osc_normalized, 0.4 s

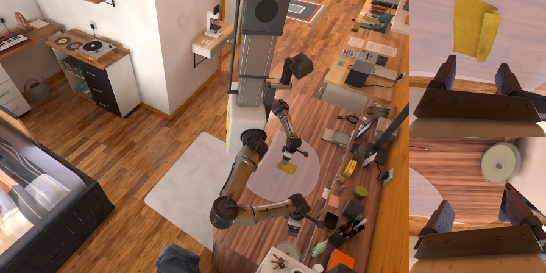R 236 -512 1077, 16 -5 -99, -29 -96 0, 94. L 338 36 849, 0 0 -100, -48 -88 0, 72. Base. Camera -159 -1001 2229, -4 65 -76, 100 7 1

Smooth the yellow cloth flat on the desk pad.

[0.000, 0.000, 0.000, 0.000, 0.000, 0.000, -1.00, 0.116, -0.132, -0.193, 0.003, 0.003, 0.001, 0.33, 0.000, 0.000, 0.000]
